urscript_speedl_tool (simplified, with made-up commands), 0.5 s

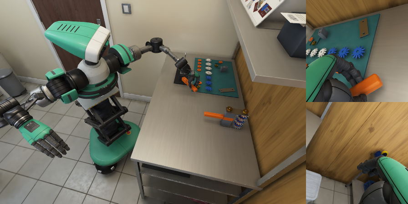R -381 563 317, 27 95 -15, 83 -31 -47, 96, tips 15 -12 123, 21 106 124, 4 106 125, -13 107 122, -28 104 102. L 278 731 875, 4 99 -10, -90 -1 -43, 19, tips 15 -29 124, 23 -63 126, 6 -63 125, -10 -41 57, -22 -42 51. Base. Camera 815, -1 71 70, 100 1 0

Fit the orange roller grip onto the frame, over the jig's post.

right: speedl(in_tool([0.000, 0.000, 0.000, 0.00, 0.00, 0.00]), a=5)
right: rq_move(0)
right: set_thumb([0.000, 0.000, 0.000])
right: set_index([0.000, 0.000, 0.000])
right: set_middle([0.000, 0.000, 0.000])
right: set_ring([0.000, 0.000, 0.000])
right: set_little([0.000, 0.000, 0.000])
left: speedl(in_tool([-0.135, -0.032, -0.156, -0.05, -0.01, 0.67]), a=5)
left: rq_move(244)
left: set_thumb([0.000, 0.000, 0.000])
left: set_index([0.000, 0.000, 0.000])
left: set_middle([0.000, 0.000, 0.000])
left: set_ring([0.000, -0.003, -0.002])
left: set_little([0.000, 0.000, 0.000])
set_base([0.000, 0.000, 0.000])
